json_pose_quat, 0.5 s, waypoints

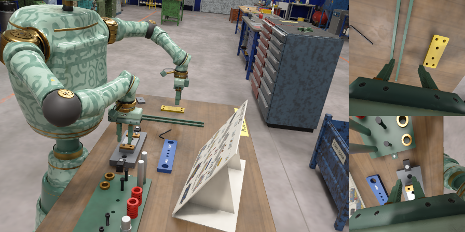R 332 -99 119, -1 0 -100, -97 -24 1, 27. L 361 402 104, 1 -1 -100, -23 97 -1, 62. Base. Camera 786 -957 663, -28 87 -42, 94 34 9
{"right": {"position": [0.332, -0.099, 0.119], "rotation": [0.002, 0.787, -0.617, -0.004], "gripper": 0.027}, "left": {"position": [0.361, 0.402, 0.104], "rotation": [0.002, -0.117, 0.993, -0.007], "gripper": 0.062}, "base": [0.000, 0.000, 0.000]}

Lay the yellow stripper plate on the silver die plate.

{"right": {"position": [0.370, -0.231, 0.153], "rotation": [0.006, 0.787, -0.617, 0.001]}, "left": {"position": [0.305, 0.497, 0.046], "rotation": [0.003, -0.119, 0.993, -0.006], "gripper": 0.074}}
